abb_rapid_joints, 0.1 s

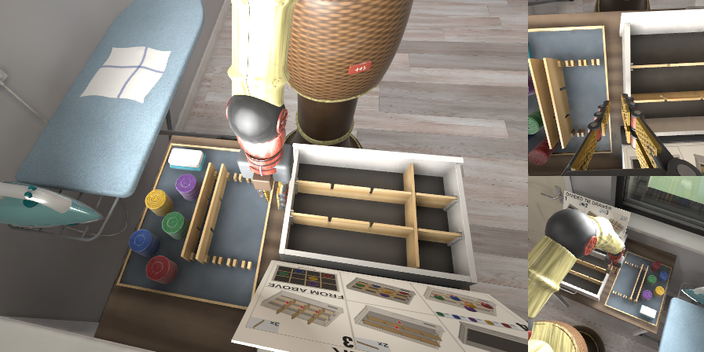R joints 34 30 40 84 1 26 -12, 497 -313 129, 1 1 -100, 39 92 1, 23. Torso joints 415. Camera 773 -332 728, -49 1 -87, 22 97 -11
MoveAbsJ [34.3,29.5,39.7,84.2,1.4,26.3,-12.5], vmax, fine, tool0;
g_MoveTo 23.0;
Set_torso [414.6];

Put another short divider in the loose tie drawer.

MoveAbsJ [39.5,31.6,38.4,81.6,0.2,27.9,-16.7], vmax, fine, tool0;
